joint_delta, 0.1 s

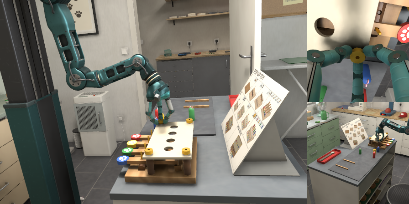R joints -1 0 106 -16 -70 -156, 443 -20 111, 0 0 -100, -92 38 0, 21, tips 0 -20 152, 16 9 152, -15 9 152. Torso joints 827. Base. Camera 612 -959 466, -19 94 -28, 98 17 -10

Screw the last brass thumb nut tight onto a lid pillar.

R452536459332371800484t500507497i488494494m512494494 B500500500
